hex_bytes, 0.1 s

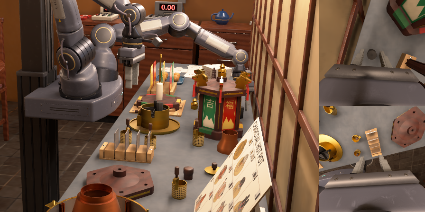R -77 390 1580, 0 100 0, -31 0 -95, 44. L 377 608 2063, 4 94 -34, -99 -1 -13, 46. Base. Camera 651, 1 28 96, 100 -4 0

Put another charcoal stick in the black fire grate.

80080080080080080098B7FD808803800800800C62800800800
